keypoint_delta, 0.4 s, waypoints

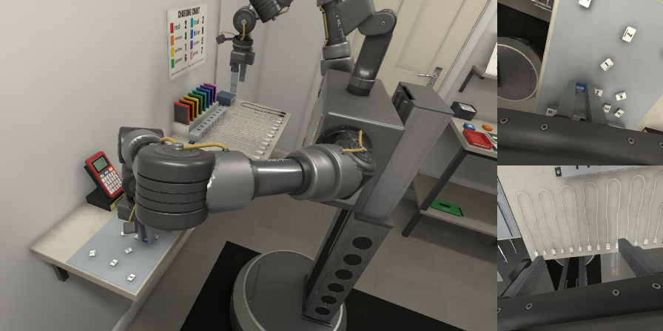R 11 368 991, 0 100 0, 23 0 97, 110. L -185 622 483, 0 100 0, -98 0 22, 14. Base. Camera 645, 8 59 80, 99 -14 0

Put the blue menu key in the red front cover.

R500500500 L495470540517500515488500484 B500500500
